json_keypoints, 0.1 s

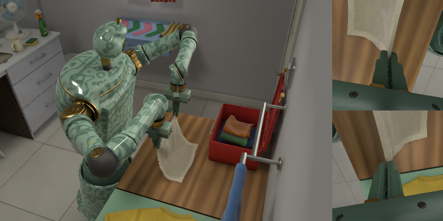R 396 -158 184, -4 2 -100, 100 -2 -4, 2. L 403 63 181, -4 -15 -99, -100 2 4, 3. Base. Camera 752 -948 1026, -29 74 -61, 94 34 -4
{"right": {"points": [400.6, -160.1, 303.4, 384.4, -157.9, 184.0, 406.8, -158.3, 183.1]}, "left": {"points": [407.7, 80.3, 299.8, 391.4, 63.0, 181.6, 414.1, 62.6, 180.7]}, "base": [0.0, 0.0, 0.000]}

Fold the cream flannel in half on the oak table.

{"right": {"points": [388.5, -159.4, 284.0, 368.4, -157.4, 165.3, 388.9, -157.7, 163.6]}, "left": {"points": [395.9, 81.0, 280.4, 375.8, 63.6, 162.9, 395.8, 63.2, 161.3]}, "base": [0.1, 0.0, 0.000]}
